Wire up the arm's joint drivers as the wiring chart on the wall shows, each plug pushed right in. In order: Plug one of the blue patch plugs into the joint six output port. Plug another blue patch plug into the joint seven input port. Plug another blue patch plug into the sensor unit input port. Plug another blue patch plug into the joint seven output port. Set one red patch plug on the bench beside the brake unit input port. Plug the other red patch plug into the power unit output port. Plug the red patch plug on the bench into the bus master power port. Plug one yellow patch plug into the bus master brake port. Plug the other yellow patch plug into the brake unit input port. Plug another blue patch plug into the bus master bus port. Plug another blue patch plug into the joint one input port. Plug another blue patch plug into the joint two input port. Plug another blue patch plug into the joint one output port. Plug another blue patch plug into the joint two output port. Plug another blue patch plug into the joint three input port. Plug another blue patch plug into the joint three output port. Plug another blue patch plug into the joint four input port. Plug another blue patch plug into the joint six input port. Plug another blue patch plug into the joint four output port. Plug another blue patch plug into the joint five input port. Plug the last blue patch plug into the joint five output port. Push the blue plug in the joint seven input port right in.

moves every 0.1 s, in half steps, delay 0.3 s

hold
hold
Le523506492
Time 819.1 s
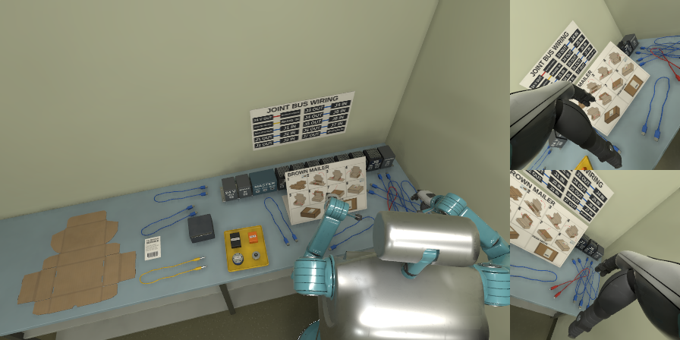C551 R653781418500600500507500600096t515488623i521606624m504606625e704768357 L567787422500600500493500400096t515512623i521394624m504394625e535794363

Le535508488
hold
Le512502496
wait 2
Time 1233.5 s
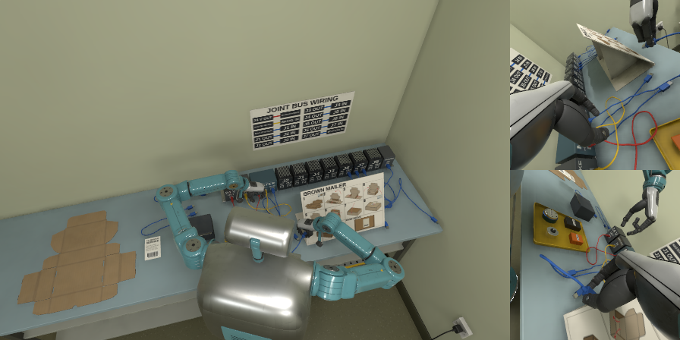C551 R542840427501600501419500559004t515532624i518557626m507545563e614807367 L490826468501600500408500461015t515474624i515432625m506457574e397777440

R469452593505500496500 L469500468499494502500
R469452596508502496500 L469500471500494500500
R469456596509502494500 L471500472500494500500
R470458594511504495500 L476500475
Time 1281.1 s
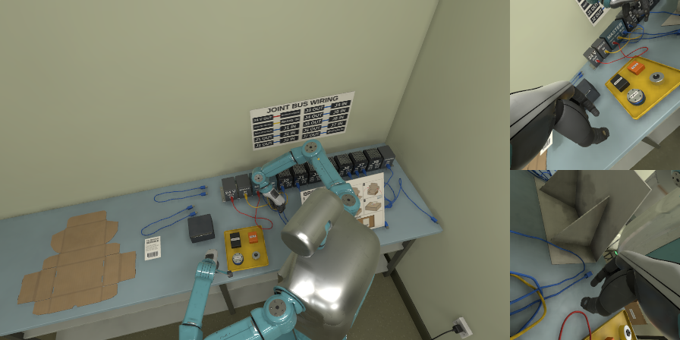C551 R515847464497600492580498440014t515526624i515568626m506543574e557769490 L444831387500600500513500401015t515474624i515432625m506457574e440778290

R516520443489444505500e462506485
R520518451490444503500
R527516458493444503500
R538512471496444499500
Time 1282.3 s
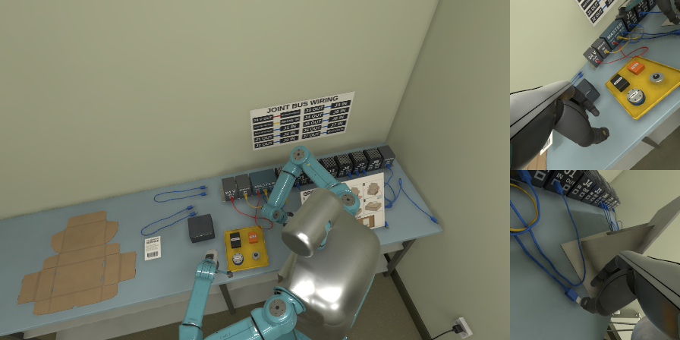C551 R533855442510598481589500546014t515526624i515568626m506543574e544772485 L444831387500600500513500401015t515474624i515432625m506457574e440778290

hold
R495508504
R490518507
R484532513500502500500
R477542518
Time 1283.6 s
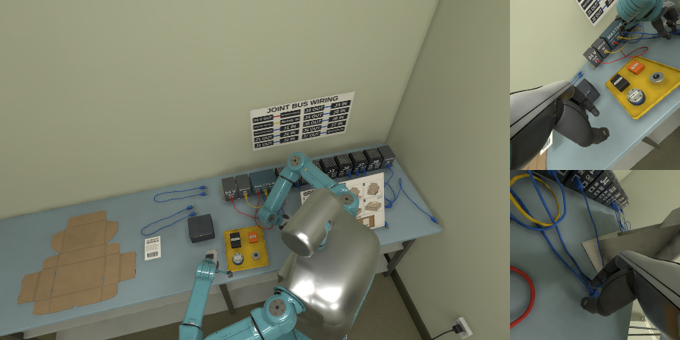C551 R528868447511598481588500547014t515526624i515568626m506543574e541780483 L444831387500600500513500401015t515474624i515432625m506457574e440778290

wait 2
R502500501t500498500i500502499
R505500503t500492500i500508499
R511500505i500508500
R514498508i500506500
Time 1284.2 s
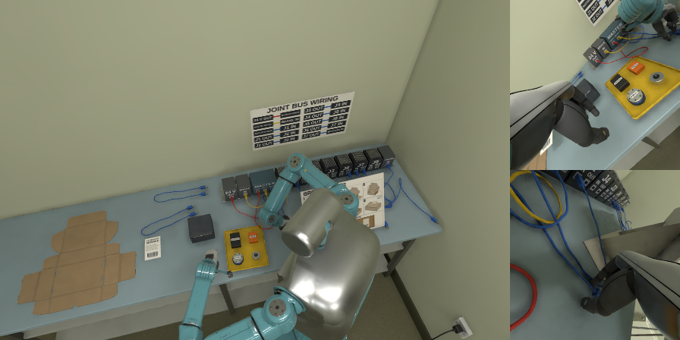C551 R528870447510598481588500547014t515526624i515568626m506543574e541781483 L444831387500600500513500401015t515474624i515432625m506457574e440778290

R516498509t500498500
R514500508
R511500505
R509500504
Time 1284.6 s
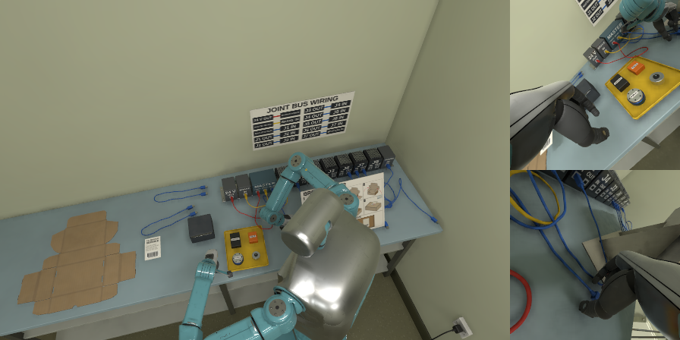C551 R530870448510598481588500547025t515519624i515575625m506543574e543781484 L444831387500600500513500401015t515474624i515432625m506457574e440778290

hold
hold
hold
R498494499
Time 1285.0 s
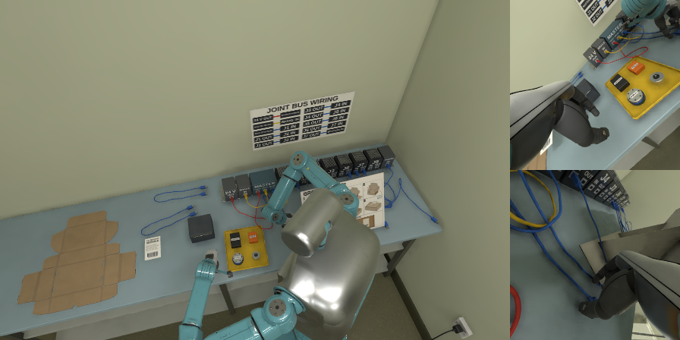C551 R533870449510598481588500547026t515518624i515575625m506543574e545781485 L444831387500600500513500401015t515474624i515432625m506457574e440778290

R498486499
R498476496
R497464490
R497454483
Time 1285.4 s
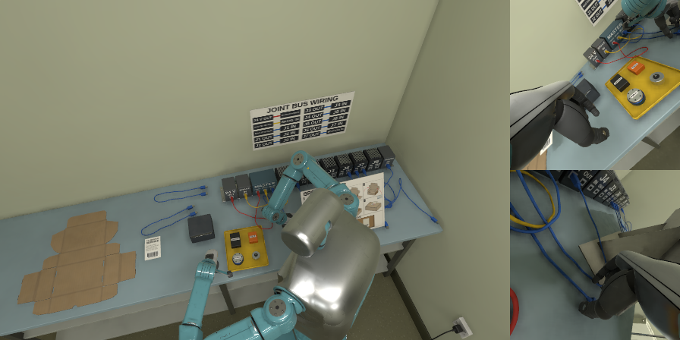C551 R533869449510598481588500547026t515518624i515575625m506543574e545780485 L444831387500600500513500401015t515474624i515432625m506457574e440778290

R499450477
R501458478500502500500
R500472486
R500486493500500500500
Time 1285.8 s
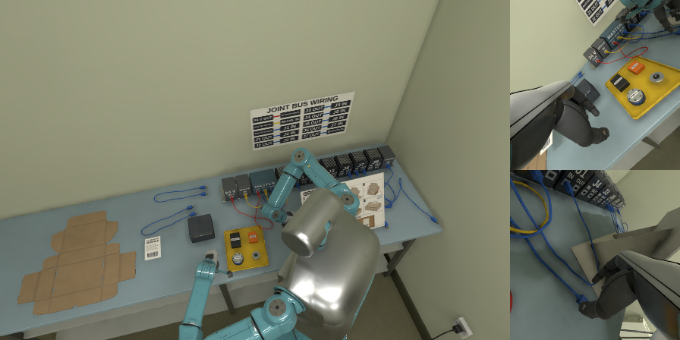C551 R532860447510598481588500547026t515518624i515576625m506543574e545777486 L444831387500600500513500401015t515474624i515432625m506457574e440778290

hold
hold
hold
Rt500505500i500496500
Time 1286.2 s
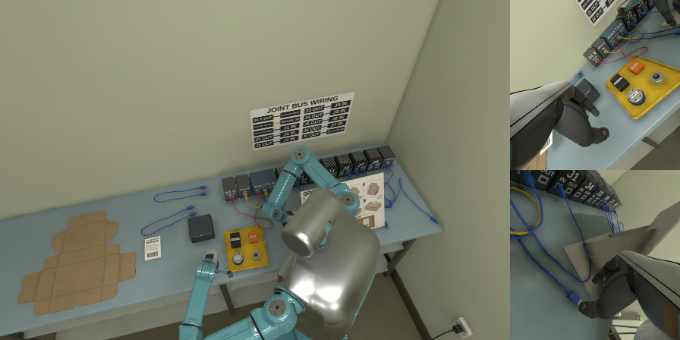C551 R532855444510598481589500546026t515518624i515576625m506543574e545774486 L444831387500600500513500401015t515474624i515432625m506457574e440778290

hold
Rt500505500
Rt500503500i500496500
Rt500502500
Rt500503500i500497500
R500502500t500501500i500499500
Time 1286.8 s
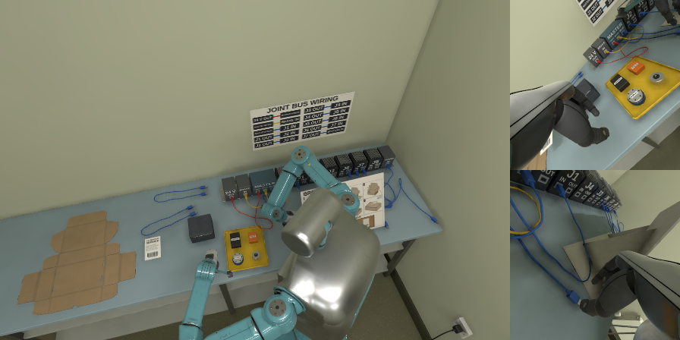C551 R532855444510598481589500546020t515523624i515572625m506543574e545774486 L444831387500600500513500401015t515474624i515432625m506457574e440778290

R501514498498498499500t500504499i500497499
R504528498t500510498i501490498m500500498
R504542498t500501500i500499500m500500501
R504550498t500506499i500495499m500500499
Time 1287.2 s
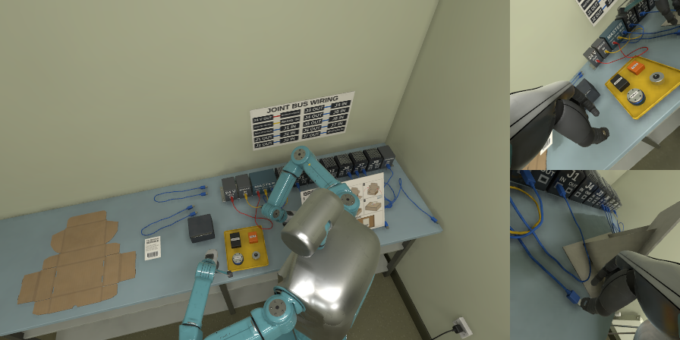C551 R532855444510598481589500546016t516525624i515570625m506543574e545774486 L444831387500600500513500401015t515474624i515432625m506457574e440778290

R502544497t500494501i499505501m500501502
R501534498i499503501
R500524500
R500516500
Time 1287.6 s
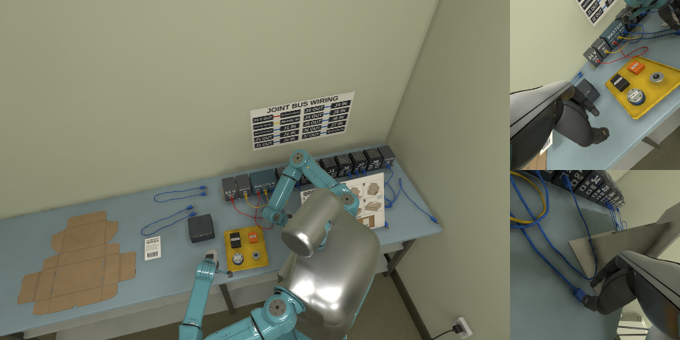C551 R533864444511597480588500547009t515530624i516565624m506543573e544779484 L444831387500600500513500401015t515474624i515432625m506457574e440778290

hold
hold
hold
Rt500505500i500495500
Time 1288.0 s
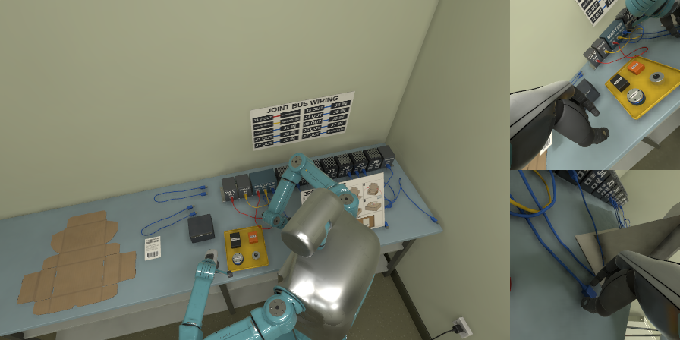C551 R533869443511597480588500547015t515526624i515569625m506544574e543783483 L444831387500600500513500401015t515474624i515432625m506457574e440778290

hold
Ri500495500
Rt499504500i500495500
Rt500503500i501495500
Rt500503500i501494500
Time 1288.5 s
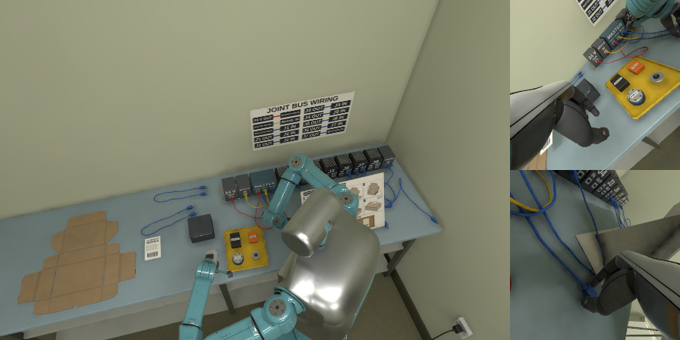C551 R533870443510597480588500547011t515529624i515566626m506544574e543783483 L444831387500600500513500401015t515474624i515432625m506457574e440778290

Rt500504500i501494500
Rt500503499i500496498
Rt501510497i501490496m500500497
Rt502517494i503484493
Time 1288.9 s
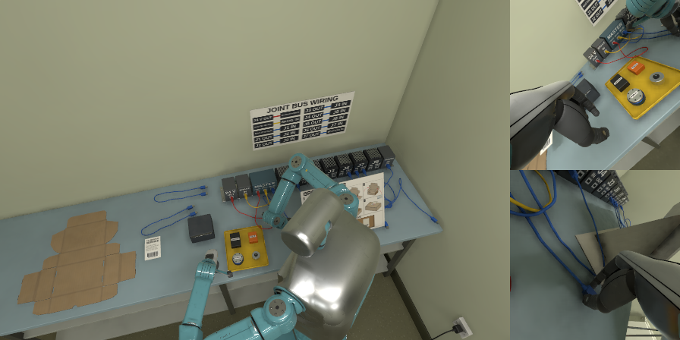C551 R533870443510597480588500547005t515532624i516561626m506544574e543783483 L444831387500600500513500401015t515474624i515432625m506457574e440778290

R500498500t502518494i503483494m500500497
R500492500m500500497
R500484503m500500497
R500476507500504500500m500500497
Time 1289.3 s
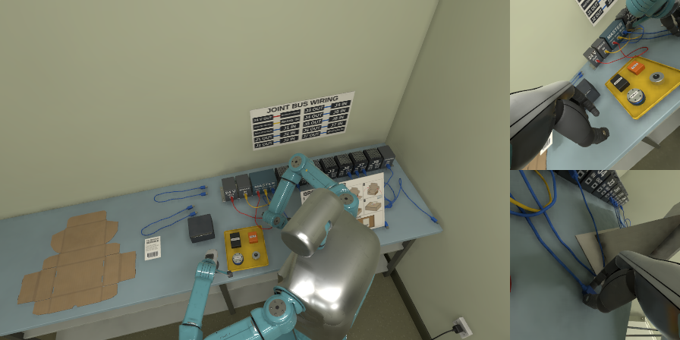C551 R533870443510597480588500547003t515533624i516559625m506544573e543783483 L444831387500600500513500401015t515474624i515432625m506457574e440778290

R499470519502510501500m500500497
R499468539503520500500e531468519
R499470560504532501500m500500497
R499474580506544502500
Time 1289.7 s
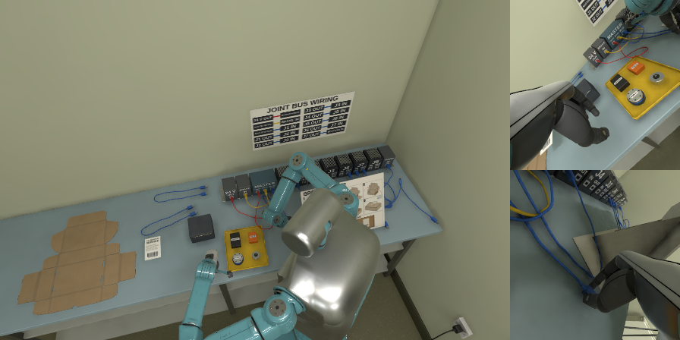C551 R533866444510597480589500546003t515533624i516558625m506544569e544781484 L444831387500600500513500401015t515474624i515432625m506457574e440778290

R499476595507552500500m500500497
R498478604507556500500
R497480605507556500500m500500497
R497482605510556500500e539486508
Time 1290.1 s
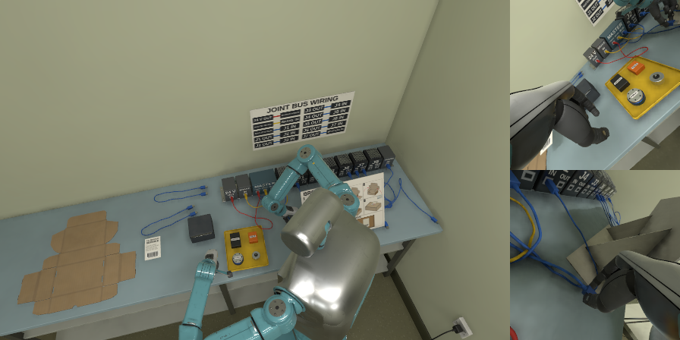C551 R533860456505598482597500525003t515533624i516558625m506545566e555775490 L444831387500600500513500401015t515474624i515432625m506457574e440778290

R498484596508552499500
R497484584507546497500
R498488565507536497500
R498492545506524499500
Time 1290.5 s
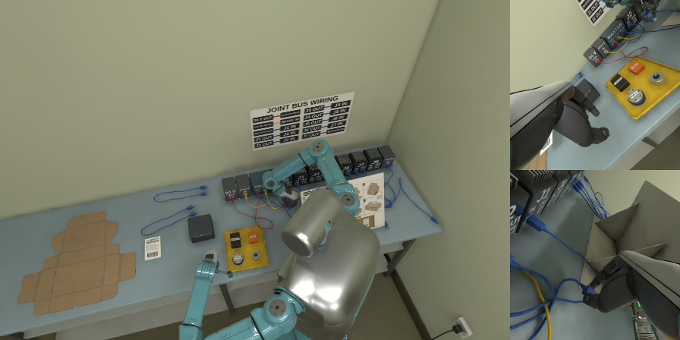C551 R532856479498599486599500483003t515533624i516558625m506545563e567772493 L444831387500600500513500401015t515474624i515432625m506457574e440779290

R499496526503514500500
hold
R499500502503500500500
hold
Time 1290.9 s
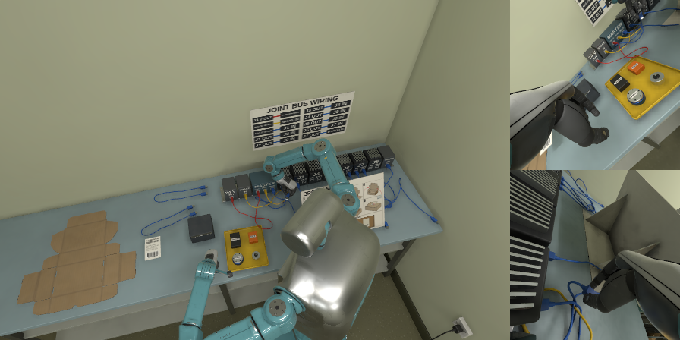C551 R531853493496600491590500456003t515533624i516558625m506545563e569772493 L444831387500600500513500401015t515474624i515432625m506457574e440779290

R500500500
hold
hold
hold
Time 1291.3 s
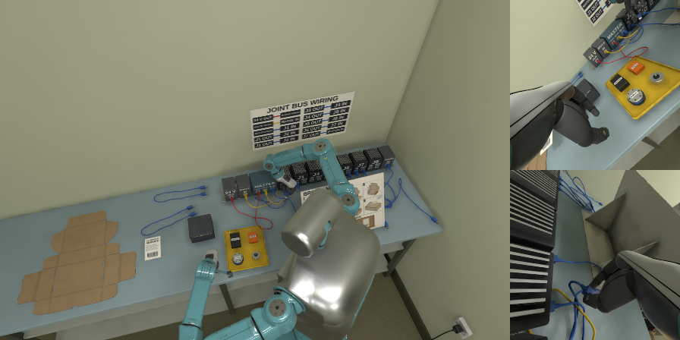C551 R531853495496600492589500454003t515533624i516559625m506545563e569772493 L444831387500600500513500401015t515474624i515432625m506457574e440779290

hold
B499499494
B497497479
B495495462
B493494449
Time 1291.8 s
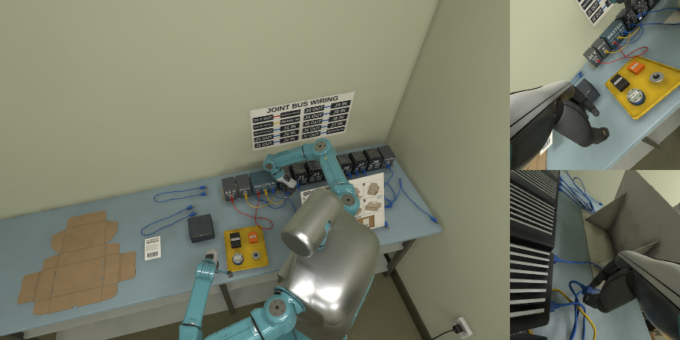C551 R531853495496600492589500454003t515533624i516559625m506545563e569772493 L444831387500600500513500401015t515474624i515432625m506457574e440779290

B492494445
Rt504518494m500501500 B493494451
B495495465
B498498483
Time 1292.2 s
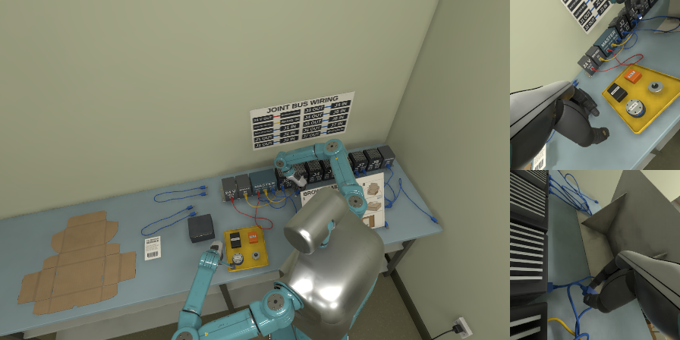C551 R548853497495600493584500445003t514533624i516559625m506545563e585772491 L450831399500600500503500400015t515474624i515432625m506457574e436779303

hold
hold
hold
hold
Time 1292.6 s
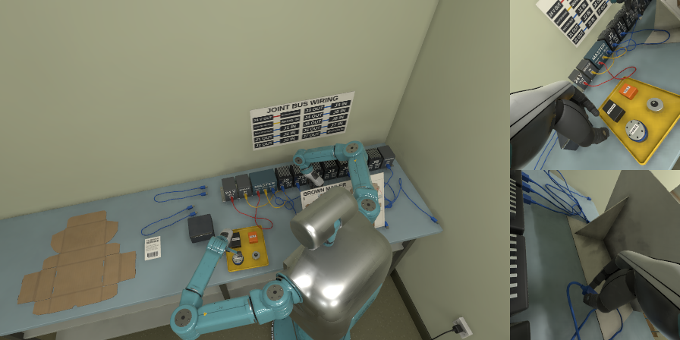C551 R567853497494600493577500436003t515534624i516559625m506545563e603772487 L458831410500600500492500400015t515474624i515432625m506457574e433779317

hold
hold
hold
hold
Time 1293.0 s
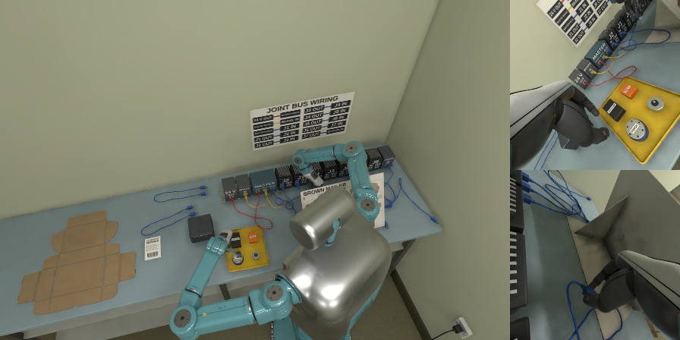C551 R566853497495600493577500437003t515534624i516559625m506545563e602772487 L458831410500600500492500400015t515474624i515432625m506457574e433779317

hold
hold
hold
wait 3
R497500500500506500500
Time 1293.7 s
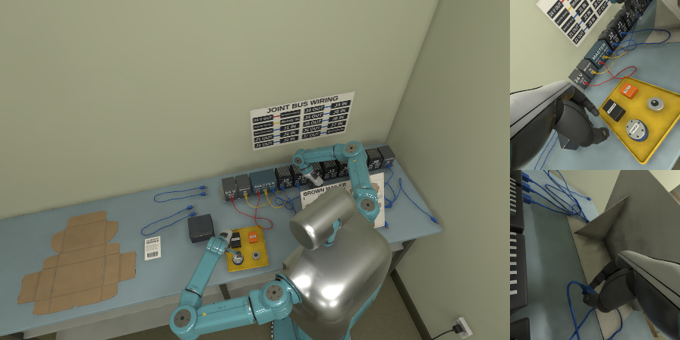C551 R566853497495600493577500437003t515534624i516559625m506545563e602772487 L458831410500600500492500400015t515474624i515432625m506457574e433779317

R494500501499516502500
R492498501499528502500
R487498501499538502500
R483498503498548503500
R480498503497556505500
